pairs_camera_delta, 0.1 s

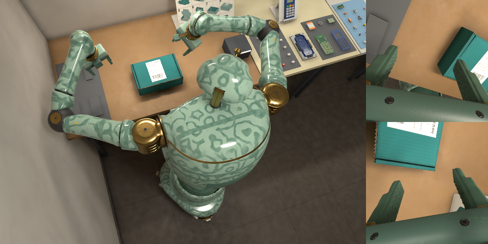R -13 -350 1236, -41 19 89, -62 -78 -12, 70. L -362 -244 1184, 6 22 97, 82 -57 8, 80. Base. Camera 2046, 4 -36 -93

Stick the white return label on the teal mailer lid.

done
